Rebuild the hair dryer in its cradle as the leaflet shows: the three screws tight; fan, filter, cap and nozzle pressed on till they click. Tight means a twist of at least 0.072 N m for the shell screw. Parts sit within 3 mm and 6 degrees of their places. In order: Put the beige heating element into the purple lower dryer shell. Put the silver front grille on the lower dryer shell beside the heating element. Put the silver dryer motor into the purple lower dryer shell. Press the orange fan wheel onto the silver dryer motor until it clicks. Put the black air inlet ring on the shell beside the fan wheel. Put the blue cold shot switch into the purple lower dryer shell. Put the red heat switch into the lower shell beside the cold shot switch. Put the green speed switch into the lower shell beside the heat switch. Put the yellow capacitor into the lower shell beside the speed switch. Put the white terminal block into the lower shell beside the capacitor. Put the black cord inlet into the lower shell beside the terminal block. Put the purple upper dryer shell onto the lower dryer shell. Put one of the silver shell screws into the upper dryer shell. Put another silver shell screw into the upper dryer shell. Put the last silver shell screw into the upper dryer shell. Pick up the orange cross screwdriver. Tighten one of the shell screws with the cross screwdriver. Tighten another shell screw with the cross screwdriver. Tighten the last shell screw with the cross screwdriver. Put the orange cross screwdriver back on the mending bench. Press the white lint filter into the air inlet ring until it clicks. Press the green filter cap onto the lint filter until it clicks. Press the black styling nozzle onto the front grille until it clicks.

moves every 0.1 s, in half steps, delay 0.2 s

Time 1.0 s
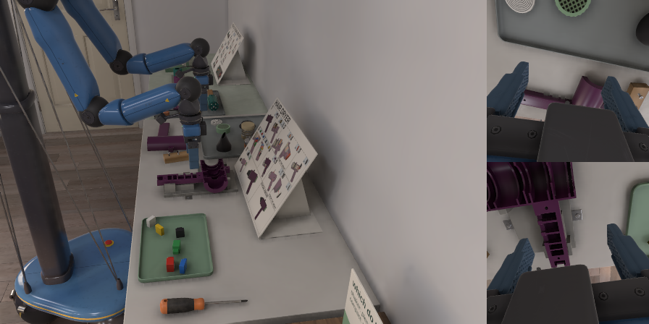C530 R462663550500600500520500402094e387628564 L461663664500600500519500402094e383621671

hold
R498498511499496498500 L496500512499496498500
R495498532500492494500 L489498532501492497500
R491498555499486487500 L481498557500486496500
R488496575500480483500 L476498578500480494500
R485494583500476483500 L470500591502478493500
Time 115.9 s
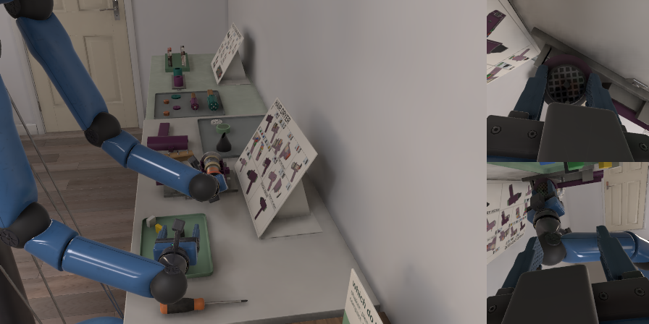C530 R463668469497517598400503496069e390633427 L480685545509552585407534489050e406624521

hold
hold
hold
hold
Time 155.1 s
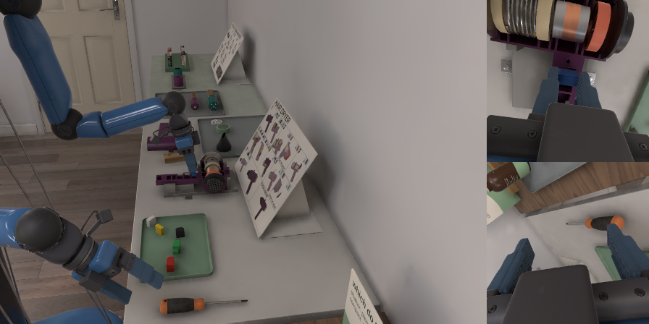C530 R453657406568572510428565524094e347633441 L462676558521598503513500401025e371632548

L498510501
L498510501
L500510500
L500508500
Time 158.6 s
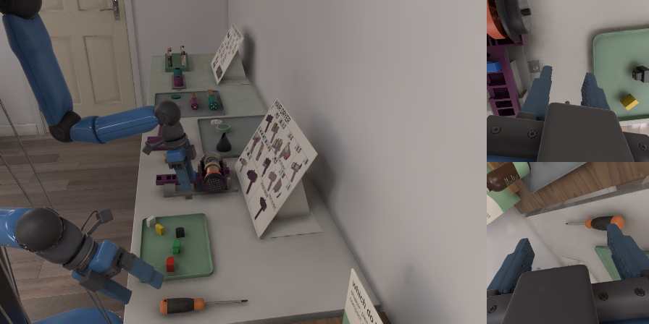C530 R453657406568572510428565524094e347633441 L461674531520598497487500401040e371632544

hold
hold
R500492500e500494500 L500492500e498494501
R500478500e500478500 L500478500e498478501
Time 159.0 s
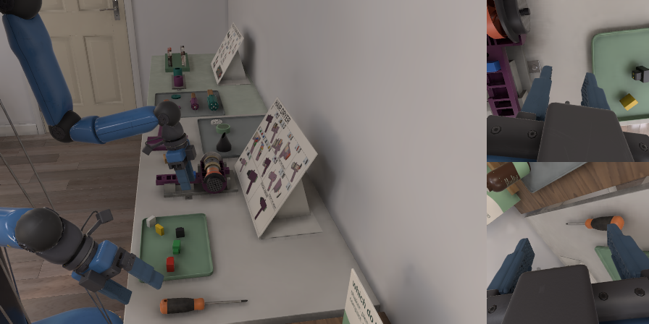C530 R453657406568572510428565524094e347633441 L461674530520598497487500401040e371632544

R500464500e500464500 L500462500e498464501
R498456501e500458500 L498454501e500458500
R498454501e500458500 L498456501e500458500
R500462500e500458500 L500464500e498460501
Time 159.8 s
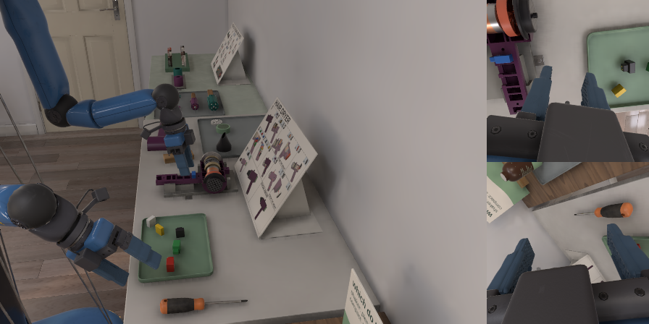C530 R453645406568572510428565524094e347620441 L461662531520598497487500401040e371619544

hold
hold
hold
hold
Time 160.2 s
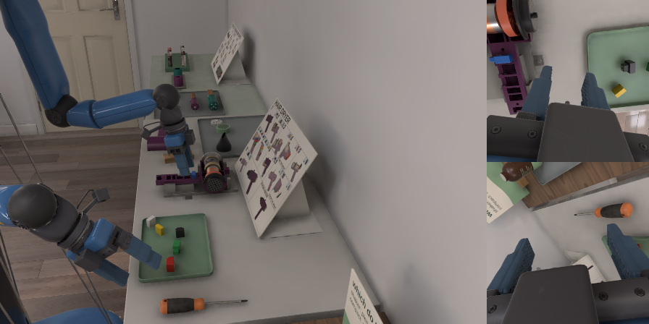C530 R453645406568572510428565524094e347620441 L461662530520598497487500401040e371619544

hold
L498508477499498503500
L495516448498496505500
L493524421498492507500
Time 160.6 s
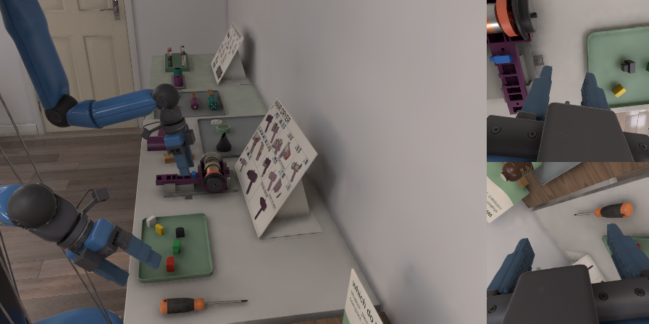C530 R453645406569572510428565524094e347620441 L461662529520598497487499401040e371619543

L491530405497490508500
L490532395497490510500
L489534393498490511500
L491534394497488510500
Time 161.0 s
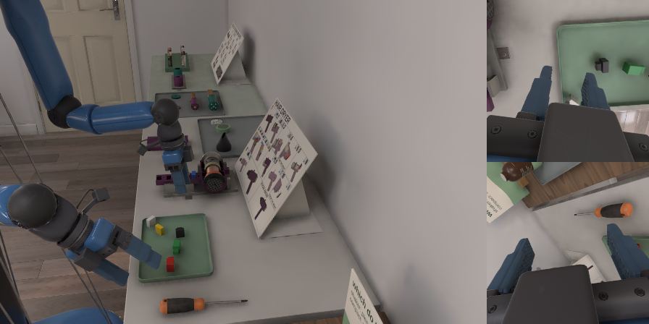C530 R453645406568572510428565524094e347620441 L459669509514599497494497400040e376618539

L490534395497488510500
L489534393500490511500
L489532393502490510500
L490530397503488507500
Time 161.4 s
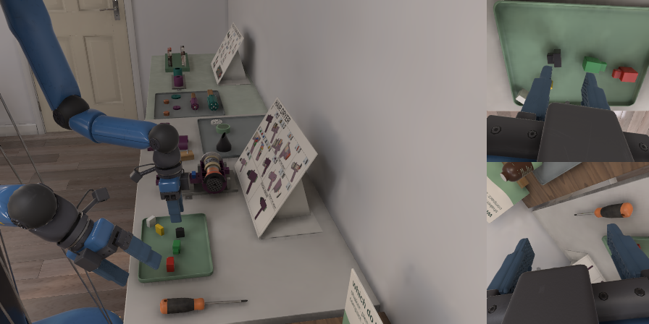C530 R453645406568572510428565524094e347620441 L457677485506600497503497400040e385614528

L492530407503490507500
L494522427502492506500
L496514450
L498506477498498501500
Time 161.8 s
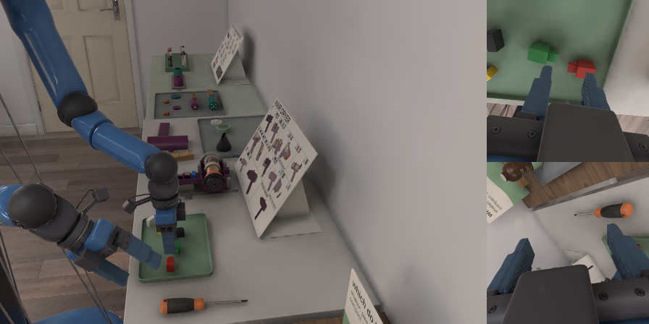C530 R453645406568572510428565524094e347620441 L455683465501600501510501401040e394606514

L500500494
hold
L501500502500500500500
hold
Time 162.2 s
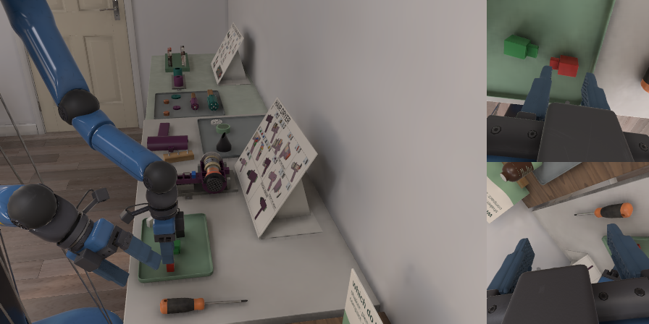C530 R453645406568572510428565524094e347620441 L455684462501600500511500401040e396604512

hold
hold
hold
L498498501
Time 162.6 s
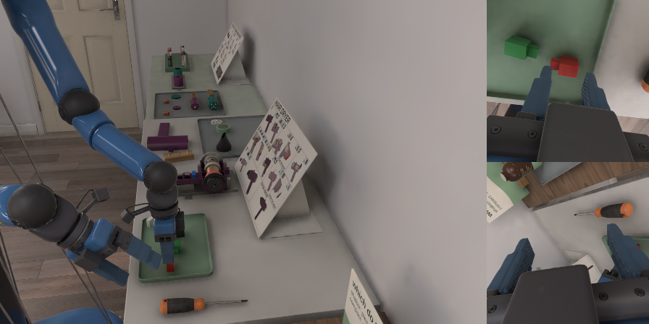C530 R453645406568572510428565524094e347620441 L455684462501600500511500401040e396604512

hold
hold
hold
hold
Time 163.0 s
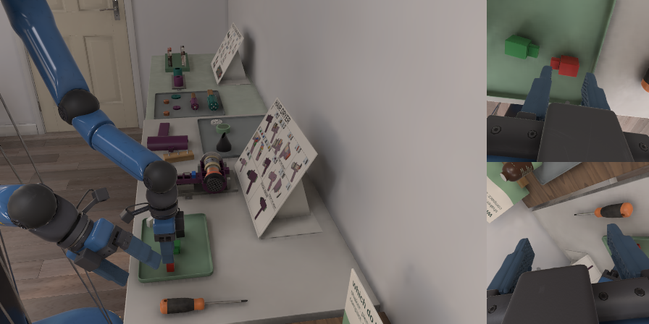C530 R453645406568572510428565524094e347620441 L455684462501600500511500401040e396604512

hold
hold
hold
hold
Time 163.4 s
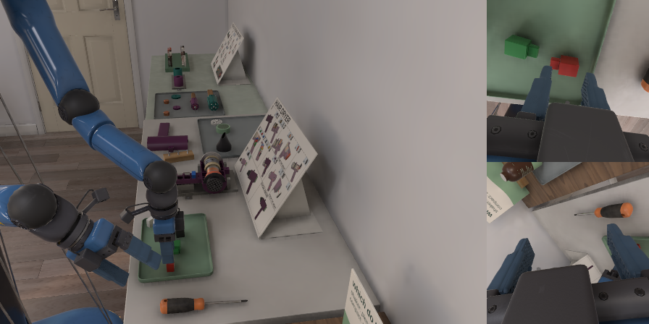C530 R453645406568572510428565524094e347620441 L455684462500600500511500401040e396604512

hold
hold
hold
hold
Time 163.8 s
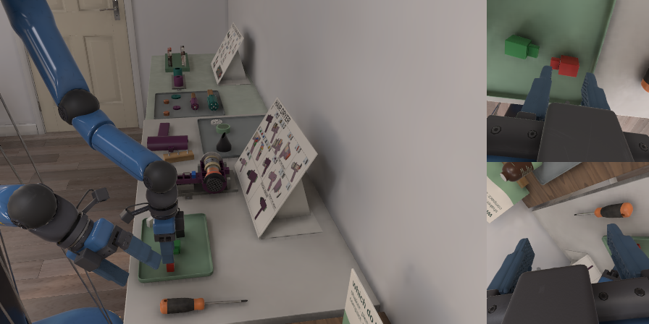C530 R453645406568572510428565524094e347620441 L455684462501600500511500401040e396604512

hold
hold
hold
hold
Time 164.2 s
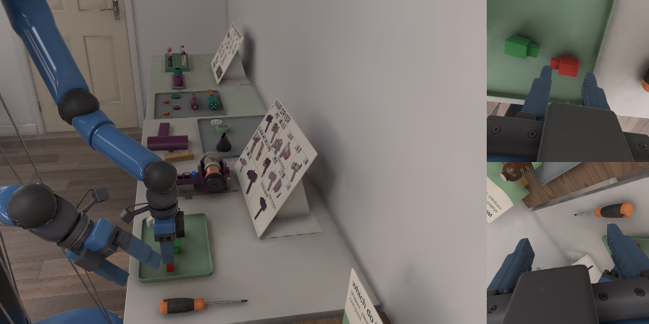C530 R453645406568572510428565524094e347620441 L455684462501600500511500401040e396604512

hold
hold
hold
hold
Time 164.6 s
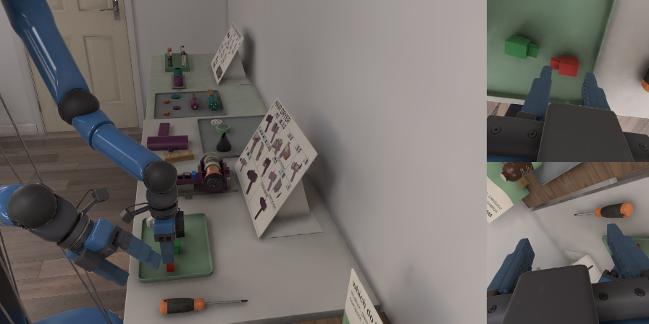C530 R453645406568572510428565524094e347620441 L455684462501600500511500401040e396604512

hold
hold
hold
hold
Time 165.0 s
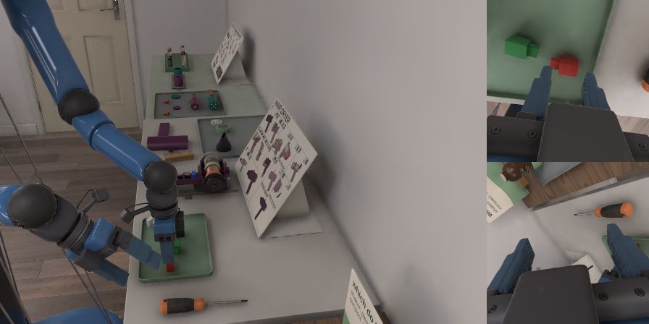C530 R453645406568572510428565524094e347620441 L455684462501600500511500401040e396604512

hold
hold
hold
hold
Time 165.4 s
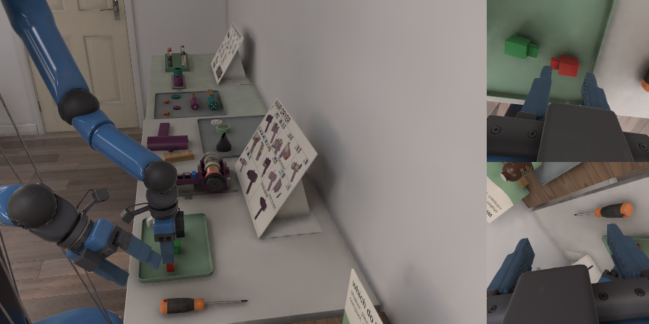C530 R453645406568572510428565524094e347620441 L455684462501600500511500401040e396604512

hold
hold
hold
hold
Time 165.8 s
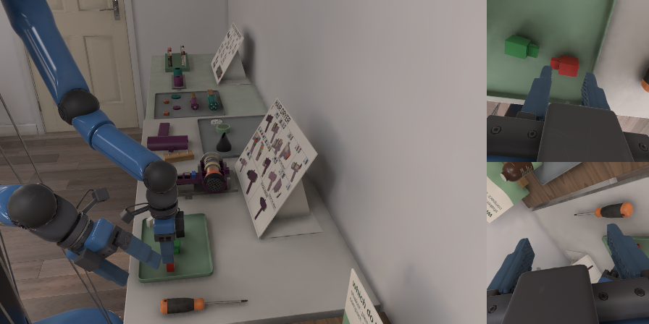C530 R453645406568572510428565524094e347620441 L455684462501600500511500401040e396604512

hold
hold
hold
hold
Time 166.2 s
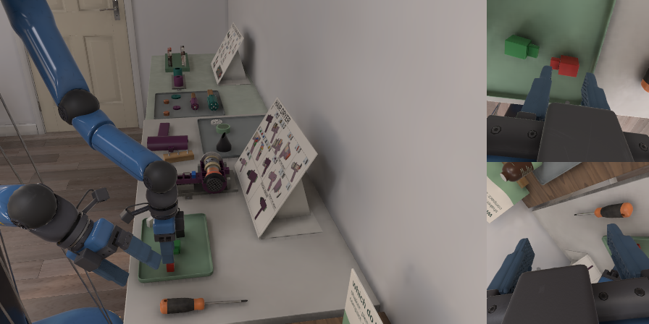C530 R453645406568572510428565524094e347620441 L455684462501600500511500401040e396604512

hold
hold
hold
hold
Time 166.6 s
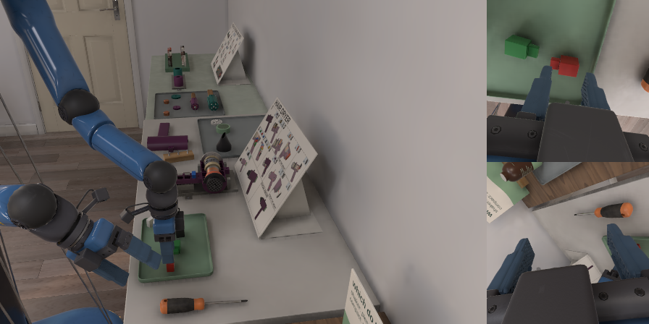C530 R453645406568572510428565524094e347620441 L455684462501600500511500401040e396604512

hold
hold
hold
hold
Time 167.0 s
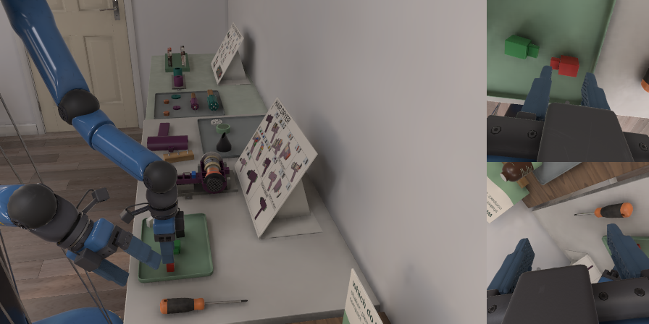C530 R453645406568572510428565524094e347620441 L455684462501600500511500401040e396604512

hold
hold
hold
hold
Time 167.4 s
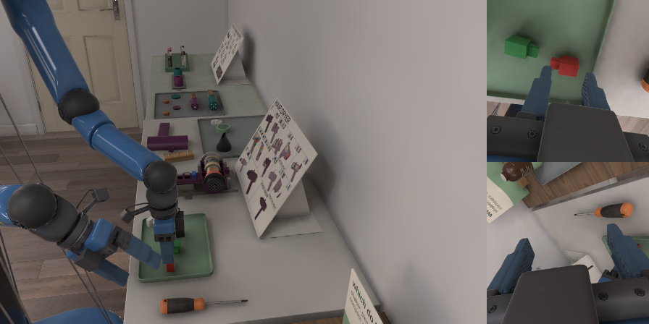C530 R453645406568572510428565524094e347620441 L455684462501600500511500401040e396604512

hold
hold
hold
hold
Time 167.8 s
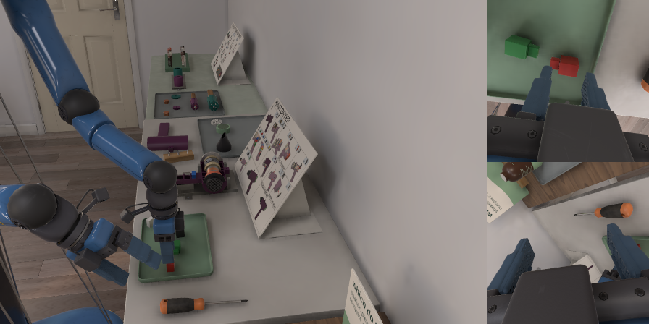C530 R453645406568572510428565524094e347620441 L455684462501600500511500401040e396604512

hold
hold
hold
hold
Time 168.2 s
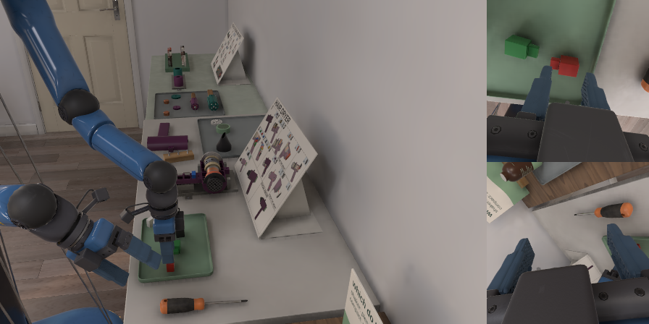C530 R453645406568572510428565524094e347620441 L455684462501600500511500401040e396604512

hold
hold
hold
hold
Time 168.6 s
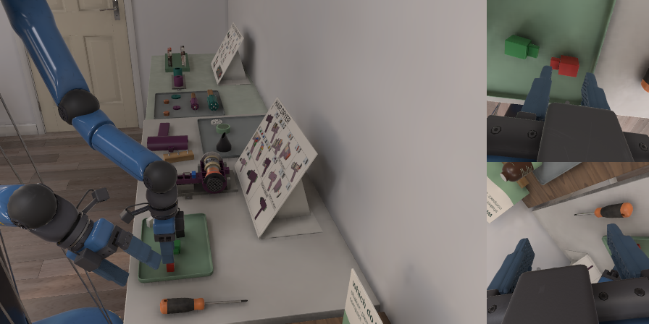C530 R453645406568572510428565524094e347620441 L455684462501600500511500401040e396604512

hold
L500514500
L502528499500502500500
L502528499
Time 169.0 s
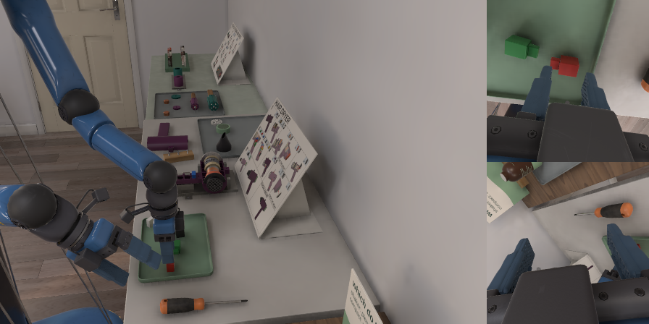C530 R453645406568572510428565524094e347620441 L455685462501600500511500401040e396604512

L502518499
L498510501
hold
hold
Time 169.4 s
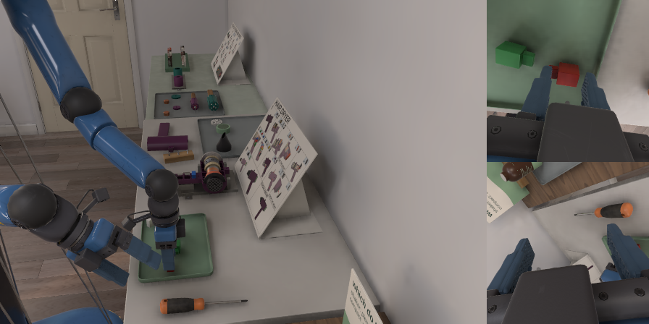C530 R453645406568572510428565524094e347620441 L455690462500600500511500401040e398602510

hold
hold
hold
hold
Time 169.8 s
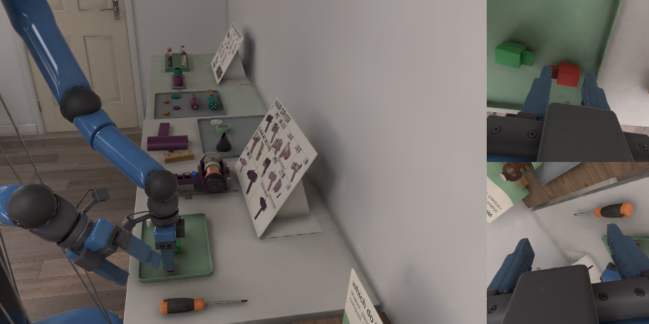C530 R453645406568572510428565524094e347620441 L455690462501600500511500401040e398602510

hold
hold
hold
hold
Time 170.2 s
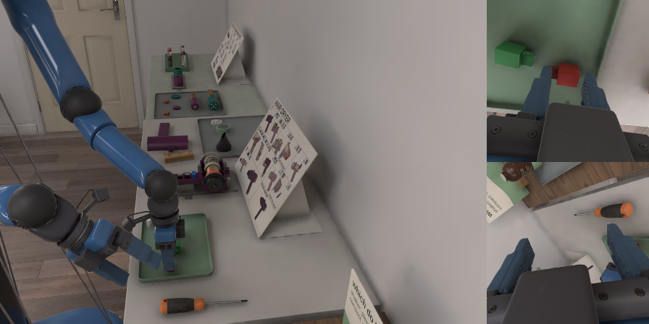C530 R453645406568572510428565524094e347620441 L455690462500600500511500401040e398602510

hold
hold
hold
hold
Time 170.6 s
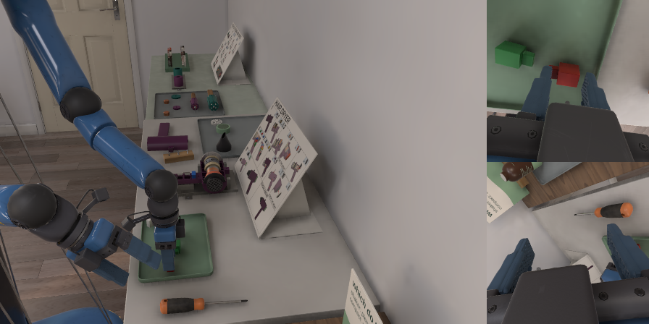C530 R453645406568572510428565524094e347620441 L455690462500600500511500401040e398602510

hold
hold
L500500500500500500460
hold
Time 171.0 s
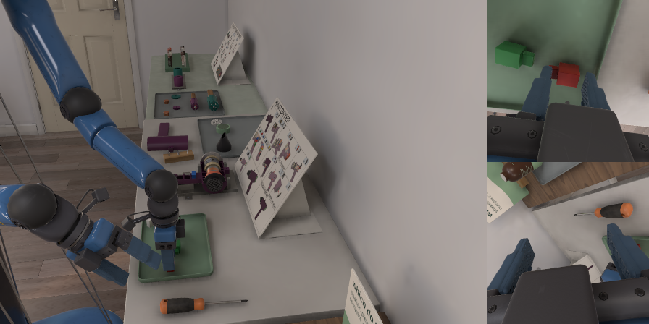C530 R453645406568572510428565524094e347620441 L455690462500600500511500401040e398602510

hold
hold
hold
L501486502
